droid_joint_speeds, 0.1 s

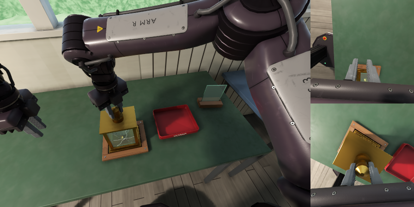R joints 121 -6 -110 79 -73 35 134, 462 89 212, 0 0 -100, 65 -76 0, 29. L joints 155 58 -144 119 -81 28 52, 406 316 233, 0 0 -100, 100 8 0, 20. Torso joints 691. Base. Head -8 48. Camera 134 -8 601, 67 -10 -74, -14 -99 0

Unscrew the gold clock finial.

[0.21, -0.05, -0.24, 0.10, 0.33, 0.20, -1.82, 1.00, 0.01, 0.01, -0.01, 0.01, 0.00, -0.01, -0.01, 0.82, 0.001, 0.000, 0.000, 0.00, 0.00, 0.00]
